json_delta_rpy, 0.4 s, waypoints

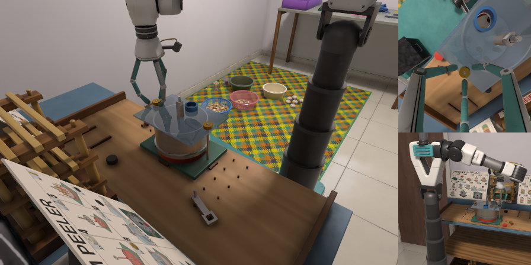R 423 -400 165, 0 0 -100, 96 27 0, 39, tips 0 -26 200, 23 13 199, -22 13 199. Base. Camera 866 172 567, -60 -53 -60, -65 76 -2

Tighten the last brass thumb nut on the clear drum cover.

{"arm": {"position": {"x": -0.5, "y": 0.5, "z": -3.5}, "rotation": {"roll": -0.1, "pitch": -0.1, "yaw": 0.0}, "grip": 0.06, "thumb": {"thumb_x": 0.0, "thumb_y": 12.1, "thumb_z": -1.6}, "index": {"index_x": -11.3, "index_y": -5.8, "index_z": -2.1}, "middle": {"middle_x": 10.5, "middle_y": -5.8, "middle_z": -2.1}}, "base": {"forward": -0.1, "left": 0.0, "turn_left": 0.0}}
